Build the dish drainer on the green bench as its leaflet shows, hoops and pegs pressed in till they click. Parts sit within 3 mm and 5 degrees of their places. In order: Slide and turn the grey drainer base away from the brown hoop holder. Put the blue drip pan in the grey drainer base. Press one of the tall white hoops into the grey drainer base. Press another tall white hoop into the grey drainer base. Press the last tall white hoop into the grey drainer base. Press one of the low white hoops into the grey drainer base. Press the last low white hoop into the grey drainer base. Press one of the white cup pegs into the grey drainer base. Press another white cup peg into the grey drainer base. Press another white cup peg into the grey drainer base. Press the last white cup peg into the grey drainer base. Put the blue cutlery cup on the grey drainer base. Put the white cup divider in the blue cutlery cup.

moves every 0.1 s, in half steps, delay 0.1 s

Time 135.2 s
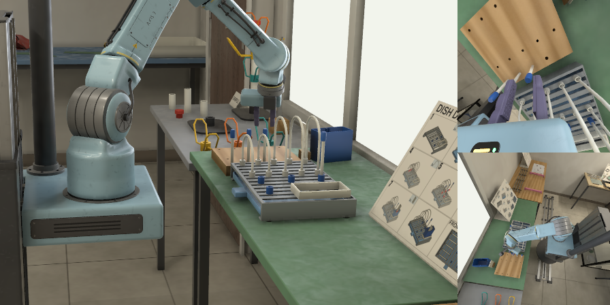C514 R533600750504595530599499488029e469502716

R494538500
R494534500
R496520500
hold
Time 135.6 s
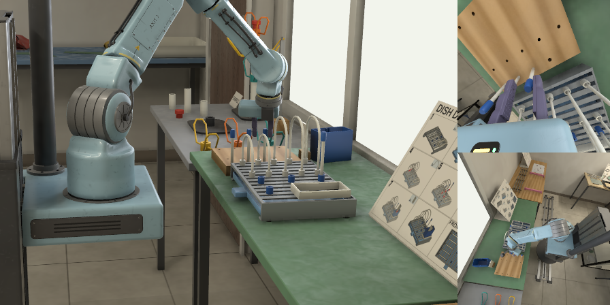C514 R532607751504595530599500488029e471505718

hold
R501500502501500502470
hold
R500500500
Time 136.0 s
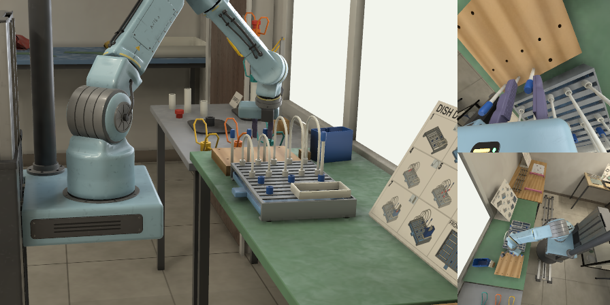C514 R532608751504595530599500488024e471505718

hold
hold
hold
R500498500
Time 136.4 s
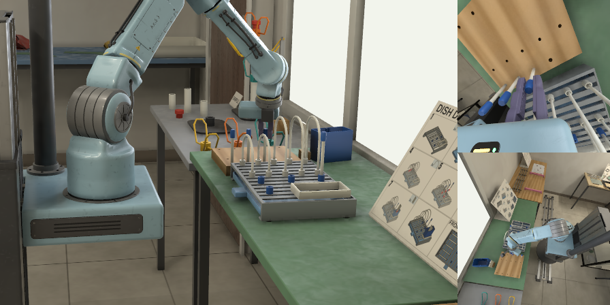C514 R532608751503595530599500488011e471505718

R500486500
R500472500
R500460500
R500452500
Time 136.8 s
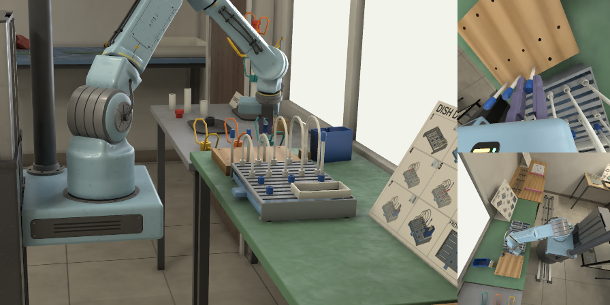C514 R532604751503595530599500488011e470504718

R500458500
R500472500
R500486500
hold
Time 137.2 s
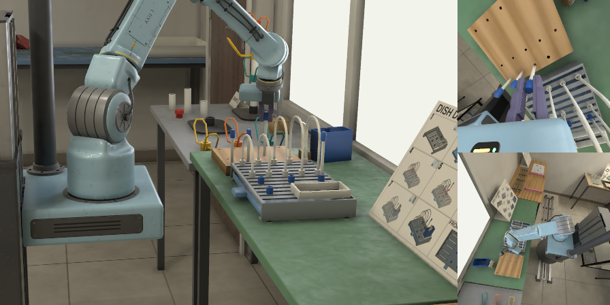C514 R532596751504595530599500487011e467500715

hold
hold
R500480500
R500454500499502498500
R502428499499506498500
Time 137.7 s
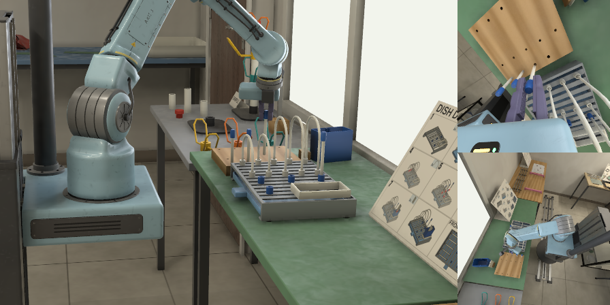C514 R532594751503595530599500488011e466499714

R502412499500508500500
R504406492500508500500
R505408483500508500500
R508416469500508500500
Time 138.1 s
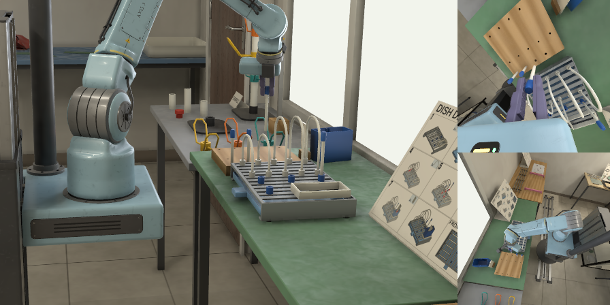C514 R532576750506595530598500483011e460493709

R511430453500510500500
R513444438500510500500
R517458424500510500500
R521472411500512500500
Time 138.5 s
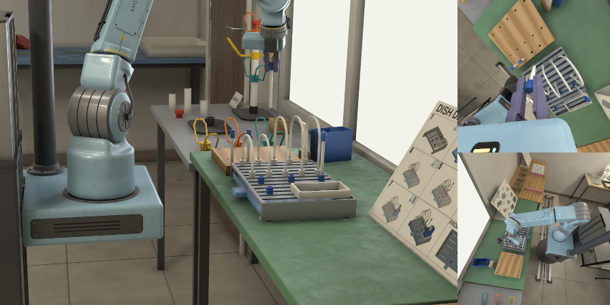C514 R534560740508595530597500476011e457486699

R522482403500512500500
R523492400498512501500
R523502400498512501500
R522514404500512500500e511494477
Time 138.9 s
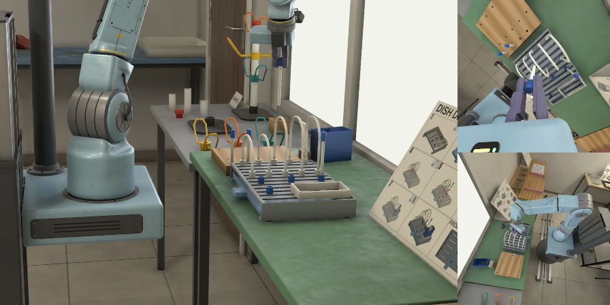C514 R538556719510595529594500467011e457482689

R521524411500510500500
R515540426500510500500
R513554438500510500500
R512570451500508500500
